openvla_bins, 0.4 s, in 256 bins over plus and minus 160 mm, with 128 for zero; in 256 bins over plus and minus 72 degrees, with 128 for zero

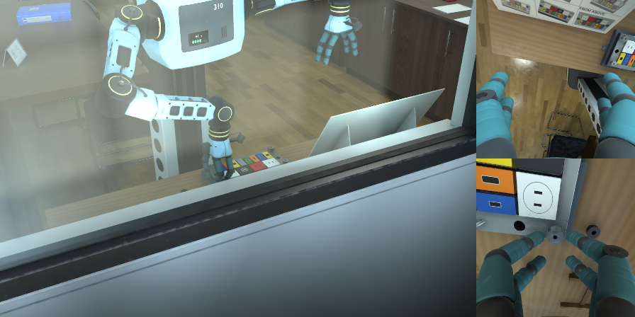R -63 55 1685, -5 89 46, 55 41 -73, 27, tips 19 -21 131, 19 21 131, -19 21 131, -19 -21 131. L 321 -338 1799, 3 86 51, -81 32 -50, 112, tips 19 66 131, 19 -66 131, -19 -66 131, -19 66 131. Base. Camera 966, -3 -86 -51

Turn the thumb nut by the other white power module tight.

139 130 124 126 55 85 61 128 128 128 128 128 128 128 128 128 128 128 128 128 128 128 128 128 128 255 128 128 128 128 128 128 128 128 128 128 128 128 128 128 128
